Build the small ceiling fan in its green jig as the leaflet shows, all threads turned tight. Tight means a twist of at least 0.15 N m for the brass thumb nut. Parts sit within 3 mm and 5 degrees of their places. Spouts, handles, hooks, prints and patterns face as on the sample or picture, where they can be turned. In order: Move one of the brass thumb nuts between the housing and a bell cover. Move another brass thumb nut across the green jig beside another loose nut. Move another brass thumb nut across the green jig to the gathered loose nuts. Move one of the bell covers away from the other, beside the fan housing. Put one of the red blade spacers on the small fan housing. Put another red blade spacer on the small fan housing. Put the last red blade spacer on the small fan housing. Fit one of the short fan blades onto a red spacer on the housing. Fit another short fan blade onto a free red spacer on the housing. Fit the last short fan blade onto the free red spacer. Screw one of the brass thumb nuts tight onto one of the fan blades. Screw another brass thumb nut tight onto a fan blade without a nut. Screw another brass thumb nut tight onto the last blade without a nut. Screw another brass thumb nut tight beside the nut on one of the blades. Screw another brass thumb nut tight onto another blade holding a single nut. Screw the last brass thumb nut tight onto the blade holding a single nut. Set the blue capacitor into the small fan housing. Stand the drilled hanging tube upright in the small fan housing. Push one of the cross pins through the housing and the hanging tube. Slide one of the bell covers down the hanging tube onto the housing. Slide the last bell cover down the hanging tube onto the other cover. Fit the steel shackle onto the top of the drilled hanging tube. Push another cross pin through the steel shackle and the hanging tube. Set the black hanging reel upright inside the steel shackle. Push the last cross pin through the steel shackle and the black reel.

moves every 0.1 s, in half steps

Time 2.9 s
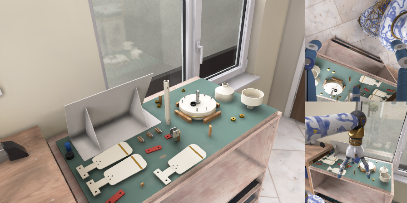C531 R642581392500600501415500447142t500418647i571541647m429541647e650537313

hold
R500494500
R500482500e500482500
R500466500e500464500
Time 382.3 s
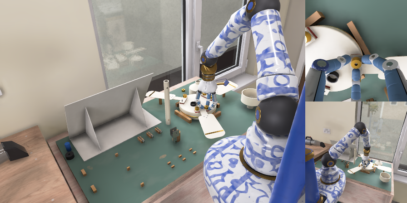C531 R555658492500600501467501405026t500479647i518511646m482510647e583539441

R500500500500396500500t500505500
R500500500500436500500t500501500i496498500m505497500
R500500500500476500500t500503498i497498498m504498498
Rt500509495i490494494m512494493
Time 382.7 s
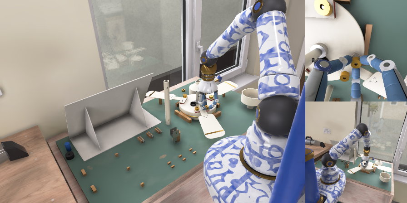C531 R555658492501600501517501401019t500482647i515508647m485508647e587541442

Rt500512494i487492492m515493491
R500498500500508500500
R500498500500546500500
R500498500500588500500
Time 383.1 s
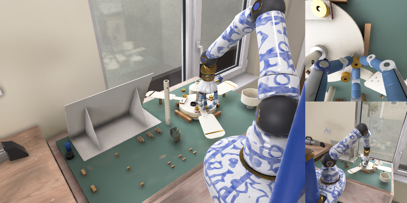C531 R555658493500600501504501400016t500484646i514507646m487508646e586540442

R501498498500610500500t500511495i486493492m514492492
R501498498500612500500t500513494i484492491m516491491
R501498498500614500500t500514493i482491489m517490489
R501498498500612500500t500515493i481491489m519490489
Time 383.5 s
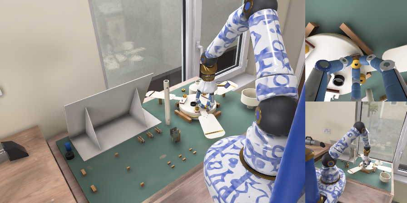C531 R555658493500600501430501429015t500484646i514507645m487508646e579538440

R501498498500612500500
R501498498500612500500
R499498497500612500500
R499498497500612500500
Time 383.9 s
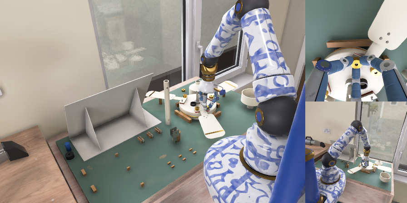C531 R555658493500600501400500494015t500485646i514508645m486508646e571537439

R499498497498612499500
R498498499498612499500
R498498499500612500500
R498498499500614500500
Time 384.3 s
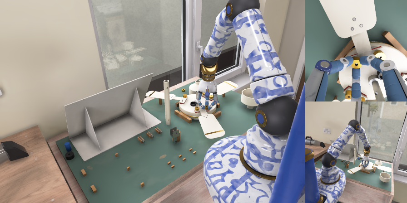C531 R555658493500600501435499576015t500485646i514508646m487508646e564536437

R498498499500612500500
R498498499500612500500
R498498499500610500500i482490489m520491488
R498498499500612500500
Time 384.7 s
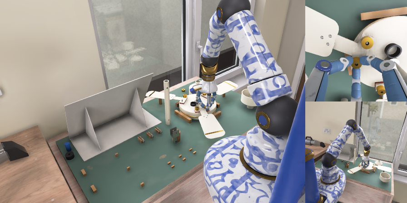C531 R555658492500600501513499599015t500485646i514508646m487508646e557537436

R497498501501612498500
R499498502501612498500
R499498502500612500500
R499498502500610500500
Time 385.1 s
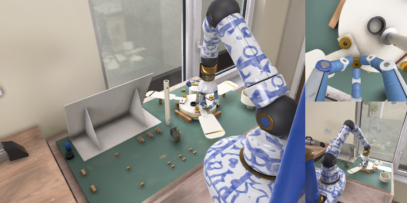C531 R555658492500600500581500558015t500485646i514508646m487508646e549539435

R499498502500612500500
R500498500501614498500
R502498501501612498500
R502498501501612498500e457520490
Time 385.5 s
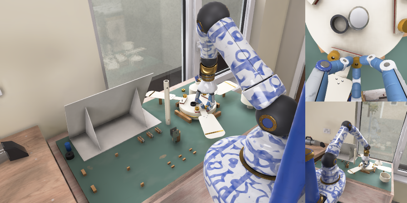C531 R554658492500600500598500479015t500485646i514508646m487508646e541542433

R502498501500612500500
R502498501502612501500t500510495i485493492m515493492
R502498501501612498500t500504499i495497498m505497498
R503498499501606498500t500499500i501500500m499500500
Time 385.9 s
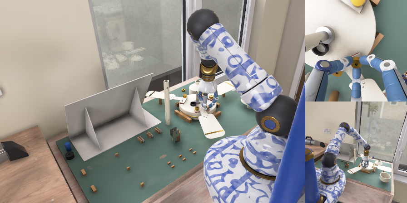C531 R554658492500600501551501414016t500484646i515508646m487509646e533546431

R503498499500566500500t500499500i501501500m499501500
Rt500498499i501501499m499501499
R502500501500504500500t500499499i501501499m498501499
R500500500t500499499i502501500
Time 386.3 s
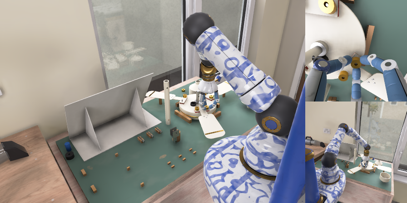C531 R555658492500600501523501403021t500482646i516509645m484510646e531548431

Rt500499500i501501501m499501500
R500500500500492500500
R500500500500456500500t500499500m499501500
R500500500500416500500t500498500i501501500m498500500
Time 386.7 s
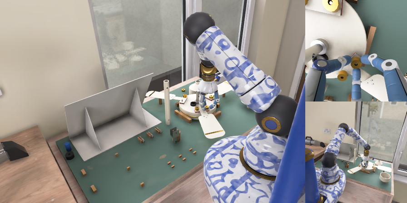C531 R555658492500600501536501407023t500481646i517510646m483511646e532547431

R501498498500398500500
R500498500500394500500t500499501m499500501
R500498500500394500500t500499501
R500500500500396500500
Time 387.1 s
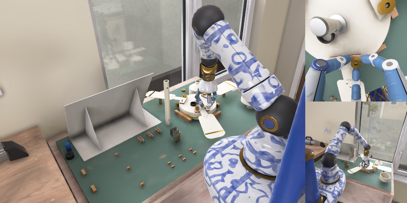C531 R555658492500600501586501449026t500479646i518510646m482511646e539543432

R500500500500396500500
R500498500500396500500
R500498500500394500500
R501498498500394500500
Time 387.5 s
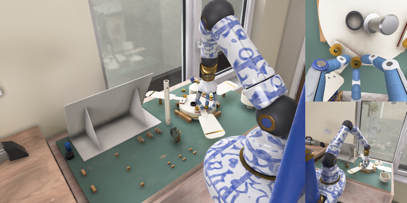C531 R555658492500600501594500533027t500479647i518510646m482511647e546539434

R500500500500394500500
R500500500498394499500
R500500500498394499500
R500500500500396500500
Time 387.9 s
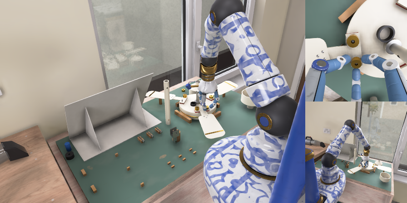C531 R555658492501600501544499590027t500479647i518510646m482511647e553538435

R500500500499394502500
R500498500499396502500
R500498500500396500500
R500500500500396500500t500503500i498499501m503498500
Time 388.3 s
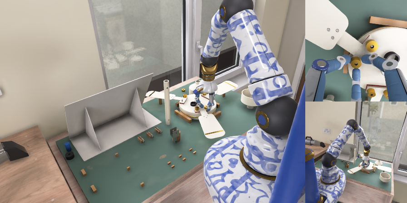C531 R555658492500600501469499595027t500479647i518510646m482511647e561536436

R500500500500394500500t500505500i496498501m505497500
R502500501500402500500t500506500i496498500
R500500500500438500500t500505500i495497500m504497500
R500500500t500505498i494496497m506496497
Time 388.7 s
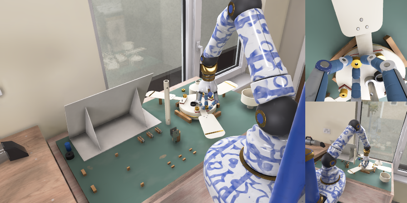C531 R555658493500600501417499556019t500483647i515509647m485508647e567536438

Rt500510494i487492492m514493492
Rt500513492i484490489m517492489
R500500500500506500500t500511494i487492492m515493491
R498498499500532500500t500513493i484490490m518492489
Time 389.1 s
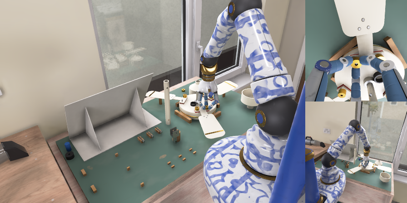C531 R555658493500600501417499556016t500484646i514508646m487507646e567536438

R498498499500562500500t500516492i480489487m520490487
R498498499500576500500t500516491m521489486
R498498499500578500500t500517491i478490486
R498498499500570500500i478490487m520487486e471502493
